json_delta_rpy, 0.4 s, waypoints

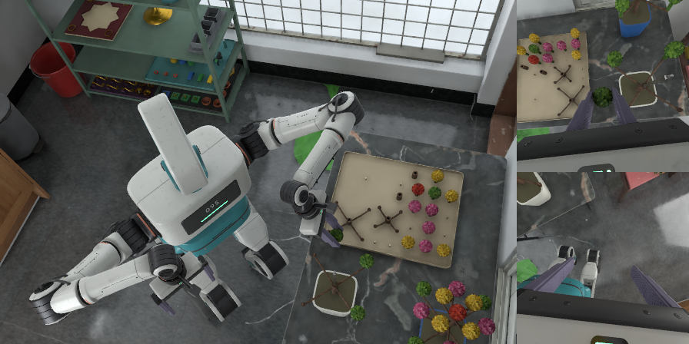R 300 -199 328, 0 0 -100, 0 -100 0, 128. L 422 233 239, 35 24 -90, 57 -82 0, 40. Base. Camera 865 -186 1671, -47 23 -85, 63 76 -14

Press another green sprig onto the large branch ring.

{"right": {"position": {"x": 0.1, "y": 0.1, "z": 0.2}, "rotation": {"roll": 0.1, "pitch": 0.0, "yaw": 0.0}}, "left": {"position": {"x": -24.1, "y": -68.2, "z": -6.1}, "rotation": {"roll": -0.5, "pitch": 0.3, "yaw": -0.1}, "grip": 0.01}, "base": {"forward": -0.2, "left": 0.0, "turn_left": 0.0}}
